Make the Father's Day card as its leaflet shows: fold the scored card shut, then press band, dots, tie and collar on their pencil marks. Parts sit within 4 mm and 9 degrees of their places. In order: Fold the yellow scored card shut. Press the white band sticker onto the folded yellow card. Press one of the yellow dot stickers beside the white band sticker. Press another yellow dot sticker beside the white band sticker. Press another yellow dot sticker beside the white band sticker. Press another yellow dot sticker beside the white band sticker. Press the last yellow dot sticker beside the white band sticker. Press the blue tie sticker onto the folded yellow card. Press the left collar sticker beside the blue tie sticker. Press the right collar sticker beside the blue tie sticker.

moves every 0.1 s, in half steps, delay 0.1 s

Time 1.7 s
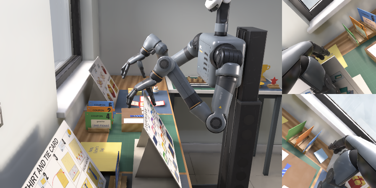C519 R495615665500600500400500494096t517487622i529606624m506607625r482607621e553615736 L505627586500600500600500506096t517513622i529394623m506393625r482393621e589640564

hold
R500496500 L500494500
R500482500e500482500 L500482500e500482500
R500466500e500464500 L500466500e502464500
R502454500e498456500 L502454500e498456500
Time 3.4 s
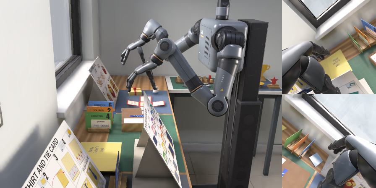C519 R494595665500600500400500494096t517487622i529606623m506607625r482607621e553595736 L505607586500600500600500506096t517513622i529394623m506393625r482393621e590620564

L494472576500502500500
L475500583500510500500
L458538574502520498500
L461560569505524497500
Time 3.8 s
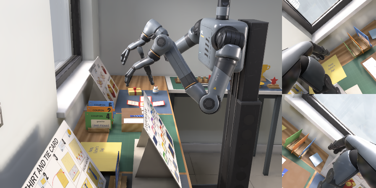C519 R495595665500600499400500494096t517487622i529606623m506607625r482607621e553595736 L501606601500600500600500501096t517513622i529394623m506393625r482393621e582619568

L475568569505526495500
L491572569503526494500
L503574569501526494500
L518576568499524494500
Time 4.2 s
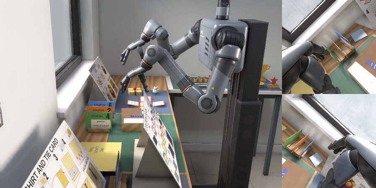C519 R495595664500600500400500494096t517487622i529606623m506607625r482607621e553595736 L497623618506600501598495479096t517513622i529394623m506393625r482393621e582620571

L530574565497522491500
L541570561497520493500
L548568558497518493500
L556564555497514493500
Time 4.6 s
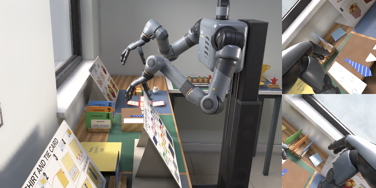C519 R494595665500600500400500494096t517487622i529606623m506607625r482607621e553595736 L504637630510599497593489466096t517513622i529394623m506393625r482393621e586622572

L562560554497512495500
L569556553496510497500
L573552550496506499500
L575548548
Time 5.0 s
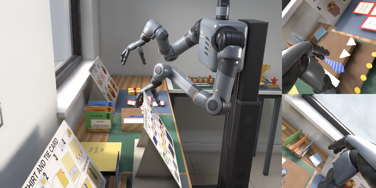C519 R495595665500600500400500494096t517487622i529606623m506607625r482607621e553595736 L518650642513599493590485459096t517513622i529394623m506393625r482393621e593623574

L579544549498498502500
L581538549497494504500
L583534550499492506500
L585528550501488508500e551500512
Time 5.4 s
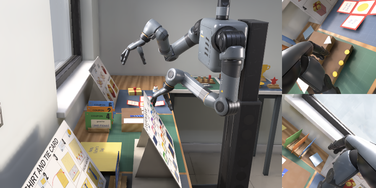C519 R495595665500600500400500494096t517487622i529606623m506607625r482607621e553595736 L536660653511599491591487461096t517513622i529394623m506393625r482393621e604625576

L587522550500482512500e550498516
L583512550501478516500e551496522
L574504546503476517500e547496526
L544500529502484510500
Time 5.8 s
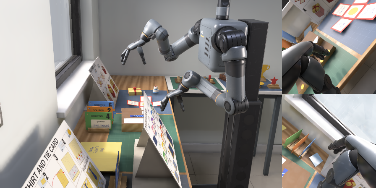C519 R495595665500600500400500494096t517487622i529606623m506607625r482607621e553595736 L554664664501600493597497475096t517513622i529394623m506393625r482393621e616624580

L513500508
hold
hold
hold
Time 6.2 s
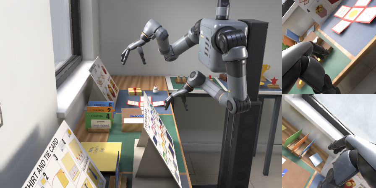C519 R494595664500600500400500494096t517487622i529606623m506607625r482607621e553595736 L558664667499600493598500479096t517513622i529394623m506393625r482393621e619624583

hold
Lt505497501i500498499m500499500
L500500500t534477502i501491496m500492499r500497499
Lt557447490i503475485m500480496r499488495
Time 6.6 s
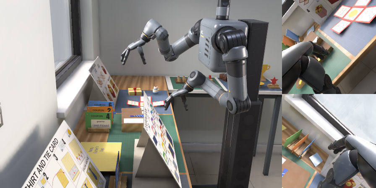C519 R495595665500600499400500494096t517487622i529606623m506607625r482607621e553595736 L558664667499600493598500479096t520511623i529394623m506392625r482393621e619624583

Lt554420470i504466476m500466486r498476488
Lt518410454i503472477m500469484r497473484
Lt488432461i502484485m500480486r497476482
Lm500490491
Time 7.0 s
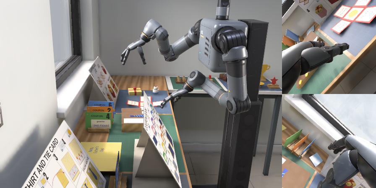C519 R495595665500600500400500494096t517487622i529606623m506607625r482607621e553595736 L558664667499600493598500479046t581422588i533362603m506357611r479367608e619624583

Lt485486493i501496495m500493493r499492492
Lt491494498
Lm500496497 B502500503
Li500497496 B509500513
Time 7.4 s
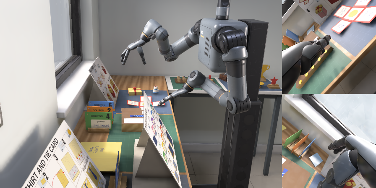C519 R495595665500600500400500494096t517487622i529606623m506607625r482607621e553595736 L558664667499600493598500479027t560398575i533360600m506348603r478355597e619624583

B519500528
Lm500500499 B529501542
R489504494 Lm500499498 B537502554
B543503562
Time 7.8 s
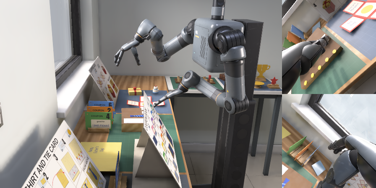C519 R484595652500600499401500485096t517487622i529606623m506607625r482607621e539595731 L546663660499600493599500489027t558397574i533360600m506348603r478355597e616624582

L499500496m500498498 B548503567
Lm500498497 B551503569
Lm500498498 B552503571
L498500499m500499498 B550503570
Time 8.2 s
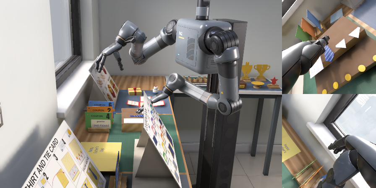C519 R463595620500600500406500465096t517487622i529606623m506607625r482607621e502595709 L523664641501600493600500510027t558397574i533360600m506347602r478355597e608624579

Lm500501500 B546503565
Lm500501500 B541503557
B533502546
B524501532
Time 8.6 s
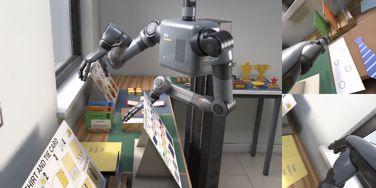C519 R450595586501600500415501447096t517487622i529606623m506607625r482607621e470595680 L505664618502600494596500529027t558397574i533360600m506348601r478355597e600624575

R505498507 B515501519
L503498505
hold
hold
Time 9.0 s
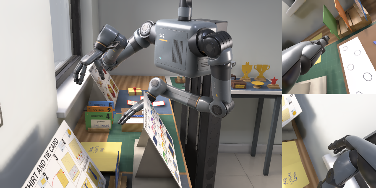C519 R448596577501600500418501443096t517487622i529606623m506607625r482607621e460595669 L501664613503600494594500534027t558397574i533360600m506347601r478355597e598624573

R503498503
hold
hold
hold
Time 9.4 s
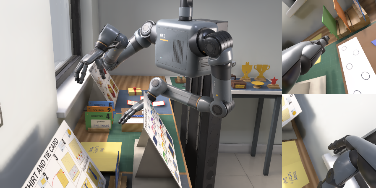C519 R449595578501600500418500443096t517487622i529606623m506607625r482607621e461595670 L501664613502600494594500533027t558397574i533360600m506347601r478355597e598624574

hold
R496532473500488500500
R493566444501476498500
R491578434501472498500
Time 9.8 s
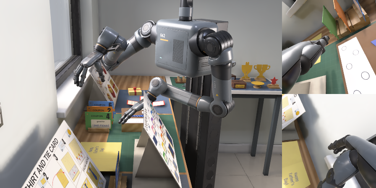C519 R448600574501600500422501438096t517487622i529606623m506607625r482607621e461596670 L502663613502600493594500534027t558397574i533360600m506347601r478355597e598624574

R489578436500472500500
R491578437498472499500
R491578440498472499500
R491580440500472500500
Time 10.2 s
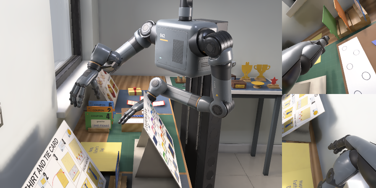C519 R447617560502600502437503422096t517487622i529606623m506607625r482607621e462598666 L502664613502600493594500534027t558397574i533360600m506347601r478355597e598624574

R490580438500474500500 L500500500
R490580438498474499500
R491580440498474499500
R493580441500474500500
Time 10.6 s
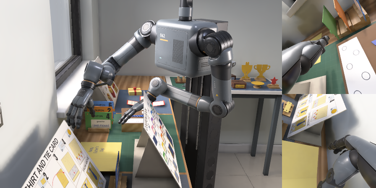C519 R445635547502600504454504411096t517487622i529606623m506607625r482607621e463599658 L501664613502600493594500534027t558397574i533360600m506347601r478355597e598624574

R493582441500474500500
R491582440497476500500
R491582440497476500500
R491582443499474502500
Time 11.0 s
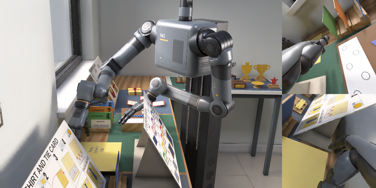C519 R443654534502600505473505404096t517487622i529606623m506607625r482607621e464600646 L502664613502600493594500534027t558397574i533360600m506347601r478355597e598624574

R492576448499476502500
R495546466
R499514489499496502500
R500500500
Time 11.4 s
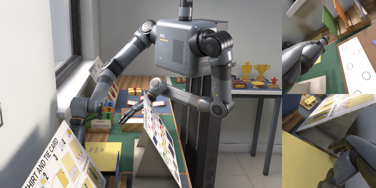C519 R442666524501600506486506401096t517487622i529606623m506607625r482607621e468597631 L501664613502600494594500534027t558397574i533360600m506347601r478355597e598624574

hold
R498502499
R496520489
R493538481500498500500
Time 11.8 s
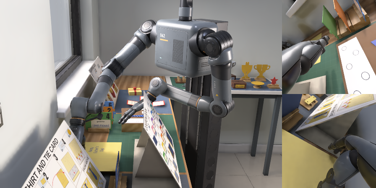C519 R442667525500600505486505401096t517487622i529606623m506607625r482607621e468597631 L502664613502600493594500534027t558397574i533360600m506347601r478355597e598624574

R491544479
R493542481500498500500
R496532489
R499522502
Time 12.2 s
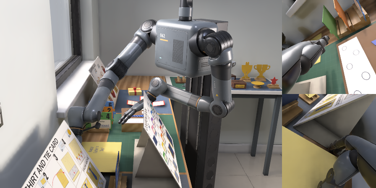C519 R440676520501600505489505401096t517487622i529606623m506606624r482607621e473595620 L502664613502600493594500534027t558397574i533360600m506347601r478355597e598624574

R499522526
R498520543504500498500m500502501
R497518553e475520563
R501514554507500498500m500491503e477514557
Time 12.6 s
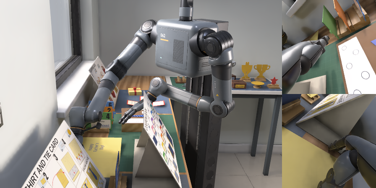C519 R440677524500600502489502401096t517487622i529606623m506614623r482607621e472598624 L502664613502600494594500534027t558397574i533360600m506347601r478355597e598624574

R521510537507496498500
R543508518507490498500m500488503
R554510507507488498500m500487503
R557512504507488498500m500488503
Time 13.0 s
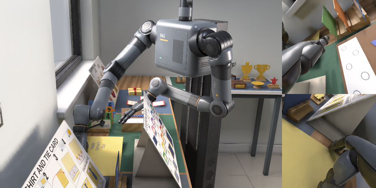C519 R445677530499600502493502400096t517487622i529606623m506612624r482607621e469601634 L502664613502600493594500534027t558397574i533360600m506347601r478355597e598624574

R560512504505486497500m500489502
R557514507505486497500
R537514518507490498500m500492502
R519512527
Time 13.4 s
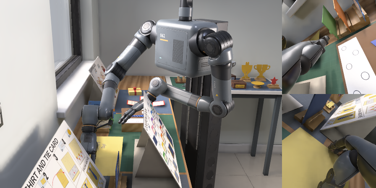C519 R455677530499600502501502400096t517487622i529606623m506606624r482607621e470603638 L502664613502600493594500534027t558397574i533360600m506347601r478355597e598624574

R509502518
R504488501
R502468494
R501454493m500499500
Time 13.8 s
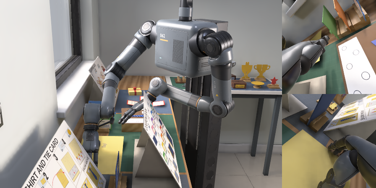C519 R457675532499600504502504400096t517487622i529606623m506601626r482607621e470603640 L502664613502600493594500534027t558397574i533360600m506347601r478355597e598624574

R498466499m500506499
hold
Rm500505499
hold
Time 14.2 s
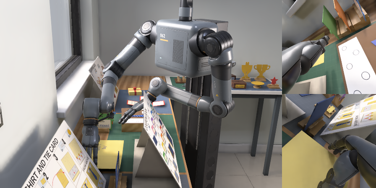C519 R457669531500600505502505400096t517487622i529606623m506606625r482607621e468602641 L502664613502600493594500534027t558397574i533360600m506347601r478355597e598624574

R504502498 L500502497
R515512495500502500500 L500508487500494500500
R523524491501506498500m500501500 L500516476500490500500
R515526495 L499520470500488500500
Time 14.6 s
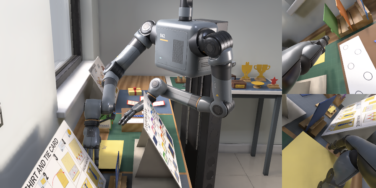C519 R459671531500600505501505400096t517487622i529606623m506606625r482607621e469602640 L501665611503600494593500536027t558397574i533360600m506347601r478355597e598624573

R506520500 L498522469500488500500
R495510515 L499522470500488500500
R492502528 L499518473500488500500
R491500535 L500510484
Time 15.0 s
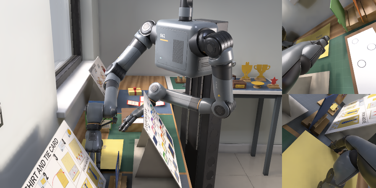C519 R459675533500600506500506400096t517487622i529606623m506607625r482607621e470604642 L501670604503600494589500546027t558397574i533360600m506347601r478355597e599624572

R492498530 L500504494
R494488510
R498474490
R499450489
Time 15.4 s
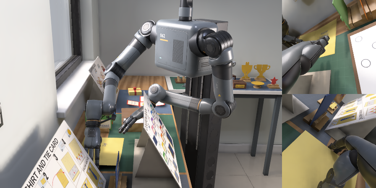C519 R458673536500600505500505400096t517487622i529606623m506607625r482607621e469604645 L501670603503600494589500546027t558397574i533360600m506347601r478355597e600624572

R496434502497500500500 L500500500500498500500
R475450529486502501500e481490553
R453482555477504502500e488496582
R443498567473504501500
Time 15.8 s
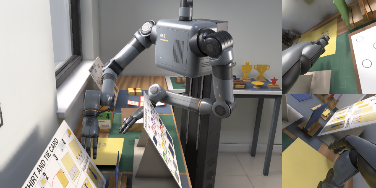C519 R454662539500600498499498400096t517487622i529606623m506607625r482607621e466602650 L501670603503600494588500547027t558397574i533360600m506347601r478355597e599624572

R447502562473504501500
R469502536483502501500
hold
hold
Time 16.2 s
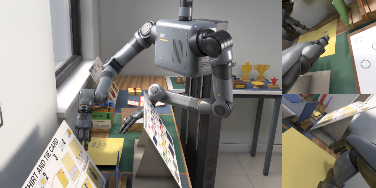C519 R445662549499598482497482402096t517487622i529606623m506607625r482607621e466602667 L501670603503600494588500547027t558397574i533360600m506347601r478355597e599624572

hold
hold
hold
R499500502t505503501i500502499
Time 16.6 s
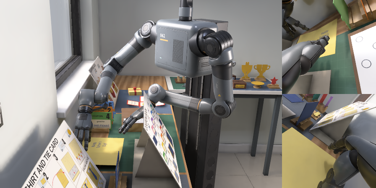C519 R445662549499599483497483402096t517487622i529606623m506607625r482607621e466602667 L501670603503600494588500547027t558397574i533360600m506347601r478355597e599624572

Rt534523502i501509496m500508498r500503499
R500500500t557553490i503525485m500518495r499512495
Rt554580470i504534476m500532487r498524488
Rt518590454i503528477m500536480r497527484
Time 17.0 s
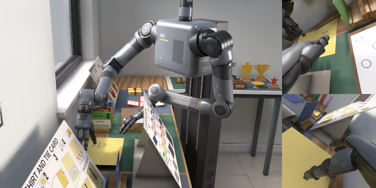C519 R445662549499599483497483402085t563519620i531621616m506620622r481614618e466601667 L501670603503600494588500547027t558397574i533360600m506347601r478355597e599624572

Rt488568461m500521487r497524482
Rm500511491
Rt487512494i500502497r499507493
Ri498484509m500492505r500499501
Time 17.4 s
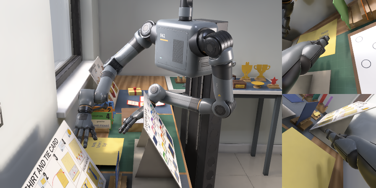C519 R445662549499599483497483402029t565599576i533640600m506649606r478642599e466601667 L501670603503600494588500547027t558397574i533360600m506347601r478355597e599624572

Rt501498502i496461513m500468514r502480512
Rt503496503i495449506m500449510r504455515
Rt503496503i496460496m500450499r505447504
Rt503497502m500468494r504458494
